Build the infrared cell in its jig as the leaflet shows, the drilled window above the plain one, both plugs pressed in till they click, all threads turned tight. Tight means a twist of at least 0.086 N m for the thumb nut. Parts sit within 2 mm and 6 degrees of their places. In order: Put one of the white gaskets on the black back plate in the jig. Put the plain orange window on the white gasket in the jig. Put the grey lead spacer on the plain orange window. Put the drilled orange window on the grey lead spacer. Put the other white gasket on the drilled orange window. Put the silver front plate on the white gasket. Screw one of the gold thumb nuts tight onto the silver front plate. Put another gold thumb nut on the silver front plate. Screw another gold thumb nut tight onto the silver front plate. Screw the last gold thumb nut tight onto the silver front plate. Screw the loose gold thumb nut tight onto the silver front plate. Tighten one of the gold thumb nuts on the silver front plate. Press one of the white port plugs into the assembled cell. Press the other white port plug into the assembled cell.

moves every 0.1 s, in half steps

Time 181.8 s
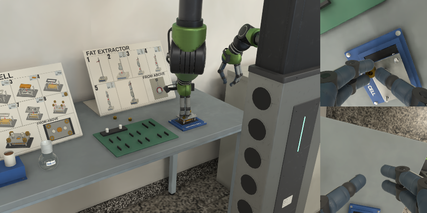C524 R581636631500600500581500441020t500481646i512518646m488518646e617567538 L528658587503600494492507599003t500510645i512492645m488488646e521569493

L504486493512476507500
L501492494509446505500m500499500
L499496497503422502500t500502500i500498500
L498500499502398501500
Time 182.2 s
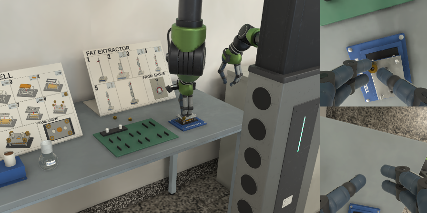C524 R581636631500600500581500441020t500481646i512518646m488518646e617567538 L528656586500600499474501596008t500513645i512489646m488487646e520569491

L497498501502378501500i500498501
L497498501501364503500t500501500i500498501
L497498498501358503500
L499498497499356502500
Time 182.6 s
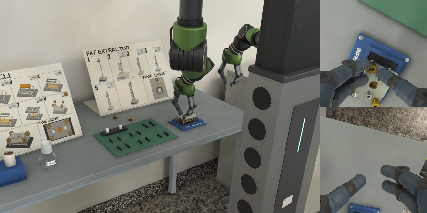C524 R581636631500600500581500441020t500481646i512518646m488518646e617567538 L528656586501600500412501547011t500514645i512487646m488487646e522569500

L500498496499354502500
L501498494497354501500
L501498494497354501500
L501498494498356499500
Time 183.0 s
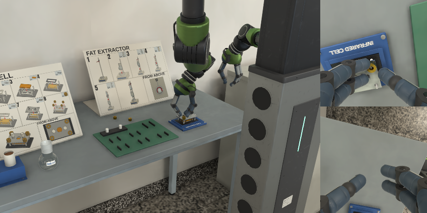C524 R581636631500600500581500441020t500481646i512518646m488518646e617567538 L528656586500600501404500474011t500515645i512487646m488487646e526567514

L504498493498356499500
L504498493497356498500
L506498494497356498500
L505498496499356497500
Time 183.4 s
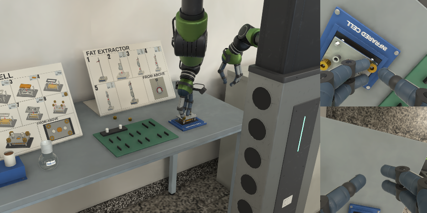C524 R581636631500600500581500441020t500481646i512518646m488518646e617567538 L528656585499600501466501406011t500515645i512487646m488487646e525565523

L504498498499356497500
L504498498499354497500
L503498499499354497500
L503498499499356497500
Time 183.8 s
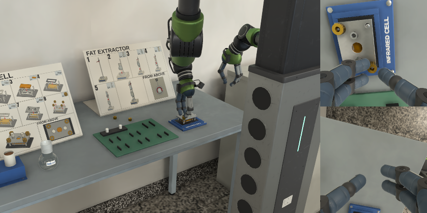C524 R581636631500600500581500441020t500481646i512518646m488518646e617567538 L529656586499600500550501413011t500515645i512487646m488487646e521565521

L503498499501356498500
L503498499501356498500
L502498501501356498500
L502500501503356499500
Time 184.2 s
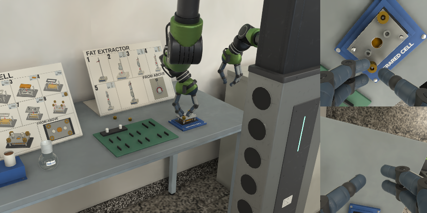C524 R581636631500600500581500441020t500481646i512518646m488518646e617567538 L529656586499600499595501470011t500515645i512487646m488487646e520568510

L501500503503356499500
L499500502503356499500
L497498501502358501500
L497498501503370502500
